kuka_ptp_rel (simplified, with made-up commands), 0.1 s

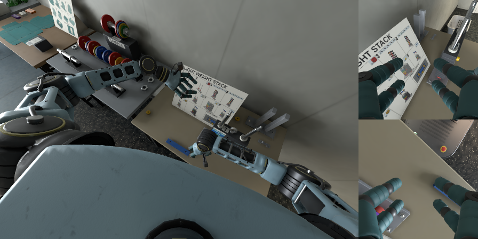R joints 34 25 -87 103 38 -83 -36, 275 -36 92, -4 -1 -100, -45 89 1, 46, tips 19 -31 131, 19 31 131, -19 31 131, -19 -31 131. L joints 46 59 -62 105 114 -41 32, 493 98 337, 22 -83 -51, -97 -26 0, 42, tips 19 29 131, 19 -29 131, -19 -29 131, -19 29 131. Torso joints 844. Base. Camera 113 22 783, 42 15 -90, 34 -94 0

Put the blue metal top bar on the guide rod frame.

R: PTP_REL {A1 1.17, A2 -5.44, A3 -1.93, A4 -6.06, A5 0.93, A6 1.57, A7 -7.40}
R: GRIP(43.8)
